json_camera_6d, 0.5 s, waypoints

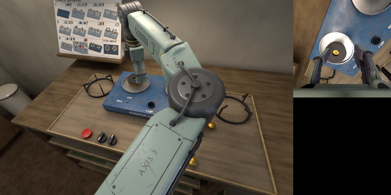R -33 -107 645, 8 66 74, 23 71 -66, 69. Base. Camera 554, -8 -67 -74
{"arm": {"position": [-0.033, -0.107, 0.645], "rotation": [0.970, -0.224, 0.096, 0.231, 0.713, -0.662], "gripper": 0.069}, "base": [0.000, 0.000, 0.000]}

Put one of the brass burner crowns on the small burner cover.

{"arm": {"position": [0.124, -0.028, 0.568], "rotation": [0.970, -0.221, 0.100, 0.230, 0.711, -0.665], "gripper": 0.042}, "base": [0.000, 0.000, 0.000]}
